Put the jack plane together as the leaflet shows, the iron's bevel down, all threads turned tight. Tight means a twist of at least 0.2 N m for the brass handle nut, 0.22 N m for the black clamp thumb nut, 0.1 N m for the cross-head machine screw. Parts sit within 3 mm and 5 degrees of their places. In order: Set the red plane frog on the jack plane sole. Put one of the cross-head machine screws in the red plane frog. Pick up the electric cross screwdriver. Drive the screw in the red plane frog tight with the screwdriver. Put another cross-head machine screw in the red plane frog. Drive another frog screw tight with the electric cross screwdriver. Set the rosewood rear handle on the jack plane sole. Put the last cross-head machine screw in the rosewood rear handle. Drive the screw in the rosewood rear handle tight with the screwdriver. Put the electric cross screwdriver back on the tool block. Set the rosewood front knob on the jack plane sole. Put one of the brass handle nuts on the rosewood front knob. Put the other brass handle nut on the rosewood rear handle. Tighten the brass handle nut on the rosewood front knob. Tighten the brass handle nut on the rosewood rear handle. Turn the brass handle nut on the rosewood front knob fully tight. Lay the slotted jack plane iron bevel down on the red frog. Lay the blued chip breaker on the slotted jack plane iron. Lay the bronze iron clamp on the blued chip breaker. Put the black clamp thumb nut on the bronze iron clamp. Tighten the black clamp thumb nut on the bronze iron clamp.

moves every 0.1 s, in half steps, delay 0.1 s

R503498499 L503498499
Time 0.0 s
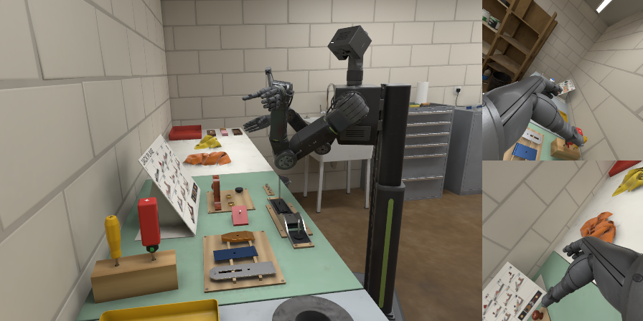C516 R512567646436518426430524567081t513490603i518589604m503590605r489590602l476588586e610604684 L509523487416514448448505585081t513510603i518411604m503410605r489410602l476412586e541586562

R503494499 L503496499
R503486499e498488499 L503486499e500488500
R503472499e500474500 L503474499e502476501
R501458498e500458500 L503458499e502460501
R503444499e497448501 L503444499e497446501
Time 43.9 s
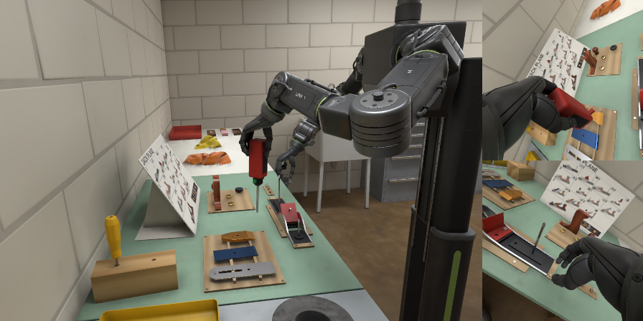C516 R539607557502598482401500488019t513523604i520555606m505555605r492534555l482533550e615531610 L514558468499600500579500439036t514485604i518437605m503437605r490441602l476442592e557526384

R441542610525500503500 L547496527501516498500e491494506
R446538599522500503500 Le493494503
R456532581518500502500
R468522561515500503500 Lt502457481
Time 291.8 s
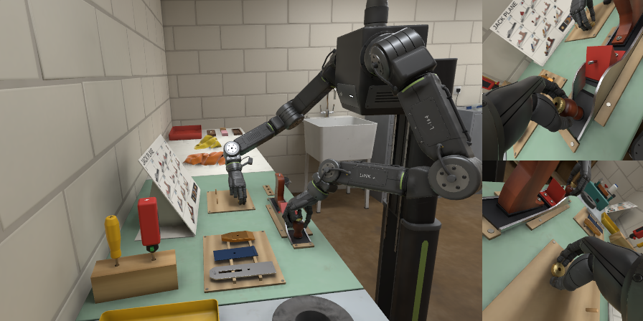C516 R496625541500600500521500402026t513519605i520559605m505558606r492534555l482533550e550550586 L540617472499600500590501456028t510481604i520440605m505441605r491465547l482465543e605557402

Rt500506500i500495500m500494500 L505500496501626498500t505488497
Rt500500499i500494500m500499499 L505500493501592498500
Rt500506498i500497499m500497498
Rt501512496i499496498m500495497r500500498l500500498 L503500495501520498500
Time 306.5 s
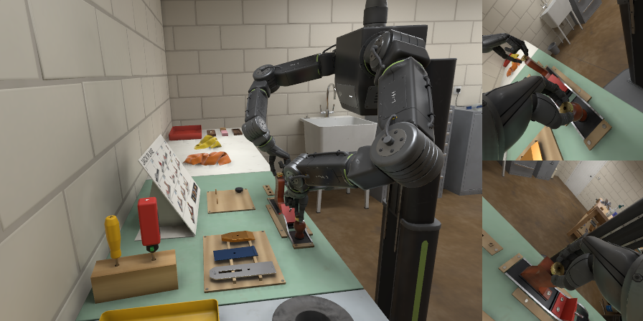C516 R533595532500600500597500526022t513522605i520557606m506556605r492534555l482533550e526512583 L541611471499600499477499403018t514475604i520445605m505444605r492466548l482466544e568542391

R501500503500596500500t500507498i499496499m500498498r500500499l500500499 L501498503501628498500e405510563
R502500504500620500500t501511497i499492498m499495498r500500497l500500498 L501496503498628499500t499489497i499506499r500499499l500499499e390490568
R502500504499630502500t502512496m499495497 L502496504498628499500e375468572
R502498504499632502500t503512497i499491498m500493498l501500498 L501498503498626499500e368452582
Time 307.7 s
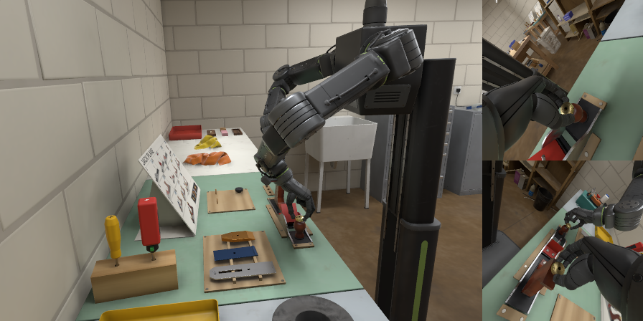C516 R533595533501600502490502400018t510524604i520555606m505554605r492533549l482533545e557517617 L540611472500600500405500530022t514478605i520444605m505443605r492465547l482464543e528528420

R506498499498636503500 L502498497500408500500t499504500i500495500m500495500r499500503l500500502
R504498498498636506500 L502500497502386501500i500496500m500497500r500501503l500502504
R502498497498636506500 L502498497502378501500m500498500r500501506l501503504
R502496497498636506500t507512497m500494498r499501499l500501500e522600450 L502498497502374501500t499501500l500501503
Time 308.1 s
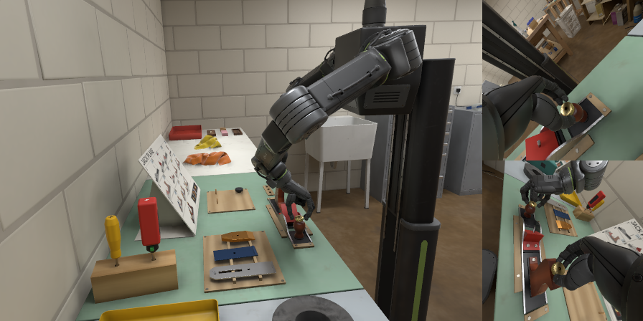C516 R533595533502600501427502432018t510524604i520555606m505555605r492534548l482534543e569531617 L540611472499600499401499484030t513482605i520439606m505439605r492466550l482466545e533526410

R503496492497616505500t503506499i499496499m500497499r500501500e526604440 L502498497502374501500l500500501
R501496491498582503500t499500500i500501500m500501500r500500501l500499500e555606441 L502500497503374499500r500500502l500500501
R503498495501548503500t499500500r500499500l500499500e572588452 L502500497503374499500r500500502l501501503
Rt501500500i500503500m500502500r500499500 L503500495503374499500
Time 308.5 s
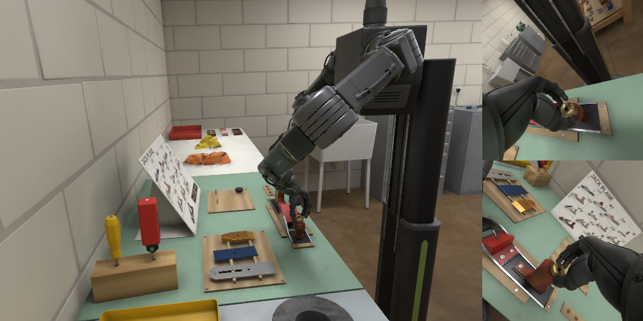C516 R533595532501600499401500484021t509522604i520555606m505555605r492535548l482534543e576547609 L540611472499600499434499425031t513483605i520439606m505439605r492466554l482467547e543526397

R503500502502488501500t501500500i500503500m500502500 L504498498503374499500
R501500503502444501500t501498500i500503500m500502500 L506498502503374499500
R501500506500404500500t502495500i500505500m500504500r500500502l501499503 L507496505504374501500
R501500506500380500500r500501504 L504496505503374502500
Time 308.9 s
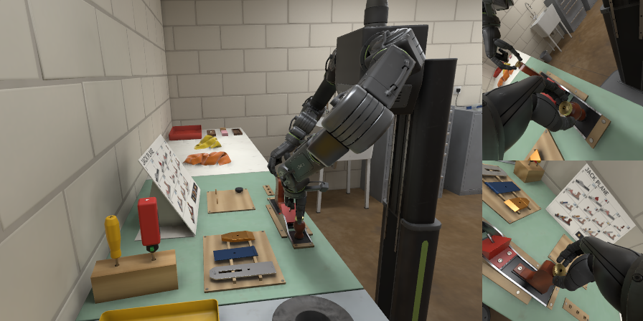C516 R533595532500600501404501474025t510520604i520559606m505558605r492534548l482534543e579544612 L541611471501600498496498400032t513483605i520439606m505439605r492466555l483467550e556528388

R502498504498372499500t502497500i500502500m501503500r500500504 L502496501502374504500
R501496503497370501500t501499500l500500504 L498496499501372506500
R498494503496370499500r500500502 L498496496501370506500
R495494504496370499500r500500502l500500503 L498496496501370506500
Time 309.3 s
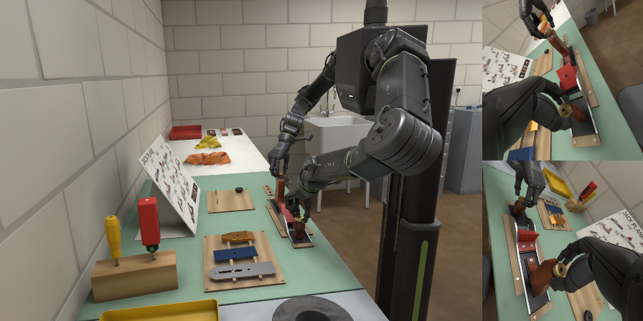C516 R534596533501600502443502418032t512517604i520562606m505562605r492534552l482533547e571530619 L541611472502600499560498420032t513483605i520439606m505439605r492466555l483467550e575540387

R493494503496370499500 L497498498501370506500e581588556
R494494501496368499500r500500502l500500501 L498498499499372504500
R497494498497372498500 L500498500499376504500e590598598
R499494497497378498500r500500502 L499494504499384504500e652606646
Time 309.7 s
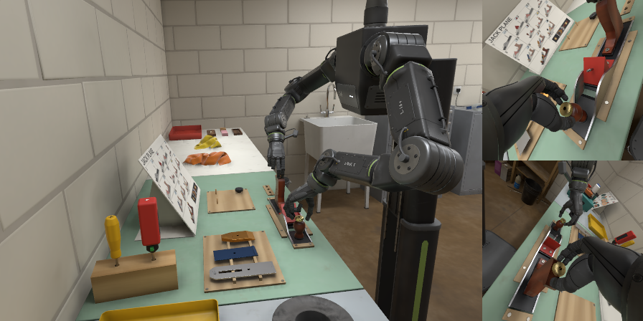C516 R533596533499600502511502401032t512517604i520562606m506562605r492534554l482533550e559525615 L541611472501600501597499476032t513483605i520439606m505439605r492466555l483467550e588554397

R501494496497390498500 L502496501499394502500e697596689
R504496498498422499500 L507502493496424499500e670562666
L512504486494454498500e606528607
L511504488
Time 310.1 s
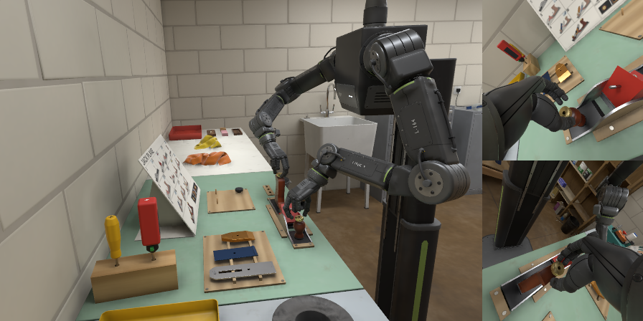C516 R533595533500600500561500421032t512517604i520562606m506562605r492534556l482533550e550525609 L540610473500600502596500528032t513483605i520439606m505439605r492466555l483467550e613566421

R499500497501494498500
hold
hold
hold
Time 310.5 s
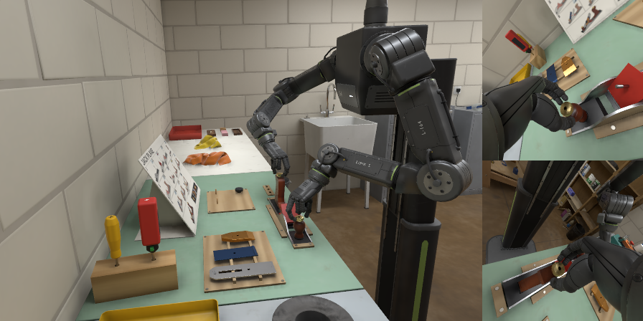C516 R532595533500600500565500424032t512517604i520562606m506562605r492534556l482533550e550526608 L541611472500600500594500533032t513483605i520439606m505439605r492466555l483467550e615566423

R504498498500460500500 L503500499500494500500t500495500i500506500m500504500e511502515
R504498498500420500500e440488449 L503500499500490500500e518504530
R502498497500386500500e406462421 L501500498500490500500t500495500i500506500m500504501
R501498496500374500500e389434400 L501500498500500500500t500495500i500501500m500504500
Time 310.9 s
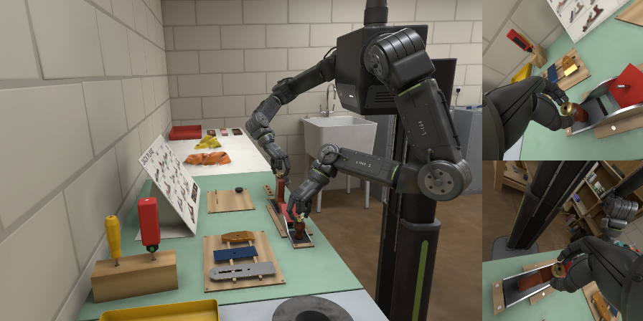C516 R533595533500600500581500441032t512517604i520562606m506562605r492534556l482533550e543524602 L541611472500600500593500536024t513479605i520442606m505441605r492466555l483467550e617567426

R499498497500368500500e386410383 L501500498500534500500t500499500i499503500m500501500e519488484
R500496500503374499500t500503500i500496500m500497500e398402374 L504500498500574500500t500496499i499504499m500502499l500500499e511474442
R499496502503402499500t500505500i500494500m500495500e426418393 L504498498500604500500t501491497i499507498m500504498r500500498l500500498
R499496504503436499500i500494500m500495500 L504498498502620501500t501487496i499507498m500506498
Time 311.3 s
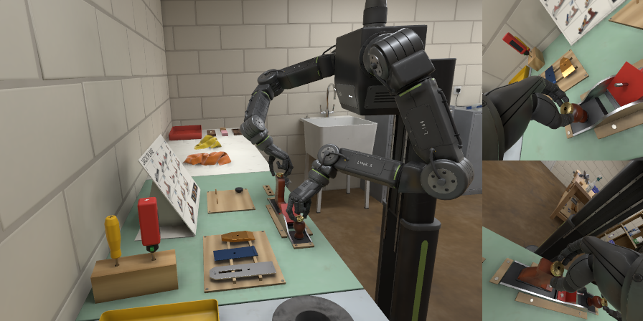C516 R533595532500600499600500507029t512518604i520560606m506561605r492534556l482533550e527511585 L541611472501600499599499516021t513477604i520444606m505443605r492466555l482467550e618564420

Rt500504500i500494500m500495500e478470458 L503498499502626501500t500489497i499508498r500500497l501500498
R499498502502492501500t500504500i500499500m500495500 L503498499502626501500t500488497i499509498m500507498l501500498
R501500503500536500500t500504500i500499499m500499500 L503498499500626500500r499500498
R501500503500578500500t500502500i499495499m500498499 L502498497501626498500i499507498r499500498l500500498
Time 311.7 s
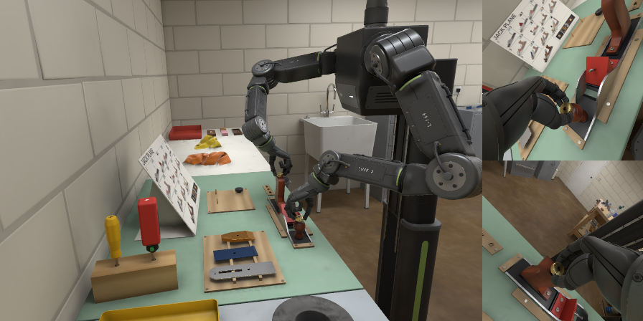C516 R533595532500600500597500525021t512523604i520557606m506556606r492534556l482533550e524507581 L541611472499600499587500450018t513475604i520446605m505443605r492466552l483467547e601554397

R499500504500612500500t501506498i499492498m500495498r500500498l500500499e540506583 L501498496501626498500r500500498l500500498
R501500506500626500500t502511496i499489497m499493497l501500498 L499498494501624498500
R502500504499632502500t502512496r500500497e556496595 L497498493501624498500t500487496i500503499r500500498l500500498
R502498504499634502500l501500498 L496498495501624498500e384458503
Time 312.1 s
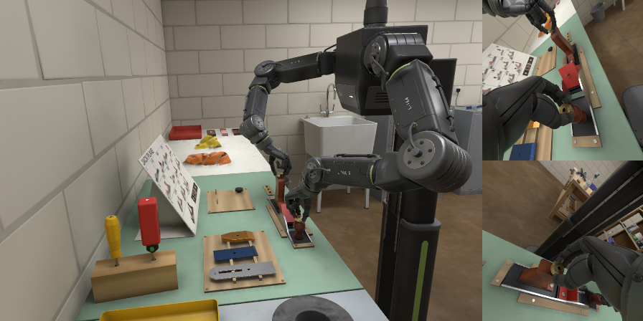C516 R533595532500600501595500469018t512524604i521556606m505555605r492534554l482533549e531508594 L541611472499600499535499406018t513476604i520448605m506444605r492467550l483467545e578542388

R502498504499634502500i498492498r500500498l500500498e572500593 L496498495501624498500
R503498502497634501500r500500498l500500498e582510593 L498496499501626498500
R503498502497634501500t503511497r500500498l500500498e591526587 L497496501501626498500i499505499r500499499l500499499
R504498501497634501500e598538580 L499496502499628497500
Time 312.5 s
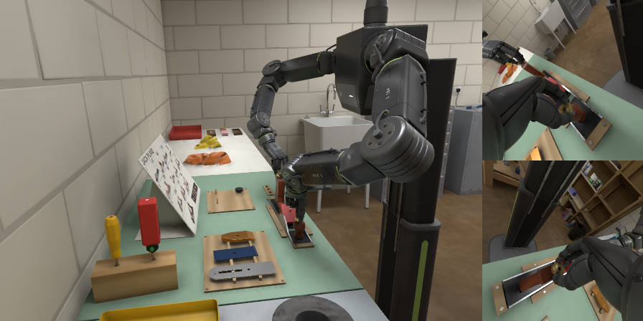C516 R533595533499600502551502414018t511524604i521555605m505554605r492534552l482533546e543508608 L541611471499600499468499405018t514475604i521446605m506443605r492467549l482467544e563540392

R506498499497634501500r499500498l500500498e611562572 L499496504499628497500e405506568
R506498499497634501500 L499498504499628497500e390486575
R506498499496634502500t504512497m501496499r500500498l500501498 L499498504499628497500t497488497r500499499l500499500e377464583
R503498499498636503500 L499496504498626499500e372446591
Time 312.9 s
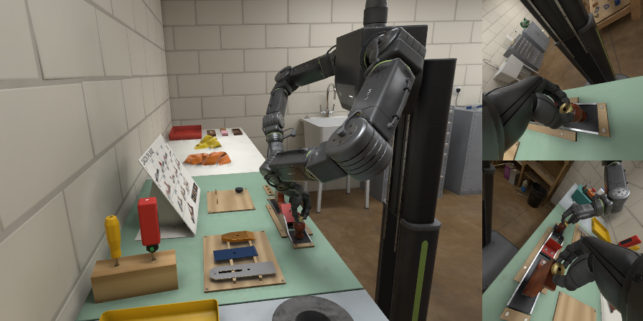C516 R533596533501600502481503402018t511523604i520554605m505554604r491534549l482533544e559519618 L541611472499600500415500447018t516476604i520447605m506445605r492466548l482466543e548539402

R502496501497636505500 L501496503498626499500t495487496m499504499e375436604
R502496501498636506500i499495499r500501499l500501499 L501496503497622501500t496490497i499503499m500503499e386430609
R502496501498636506500 L501496503497594501500t499497499i500501500m500501500e415442592
R501496498498630506500t504510498i499496499m500496499e526606445 L502498501497560501500t500501500i500499500m500499500
